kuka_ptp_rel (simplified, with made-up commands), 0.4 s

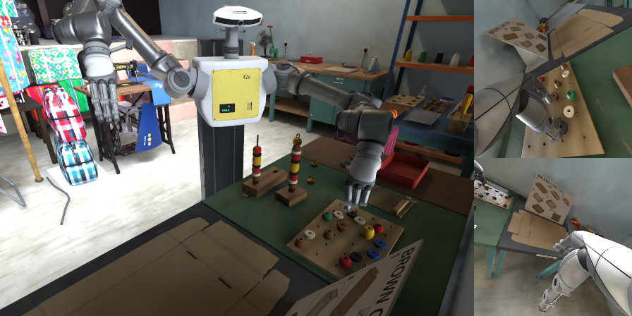R joints 30 147 -46 117 -33 34 162, 424 -473 1079, 0 0 -100, 100 0 0, 104, tips 9 -10 133, 25 112 135, 7 113 135, -11 113 131. L joints 68 43 -55 88 74 -61 7, 756 101 855, 0 0 -100, -66 75 -1, 21, tips 15 -25 122, 17 -77 124, 7 -47 80, -11 -43 71. Torso joints 583. Base. Camera 1236 -409 1305, -84 31 -44, 34 94 1

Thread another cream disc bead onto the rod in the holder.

R: PTP_REL {A1 -0.05, A2 0.00, A3 0.06, A4 -0.02, A5 0.01, A6 0.01, A7 0.02}
L: PTP_REL {A1 -1.42, A2 -0.32, A3 -0.64, A4 2.11, A5 -2.30, A6 0.71, A7 2.24}
L: GRIP(20.8)
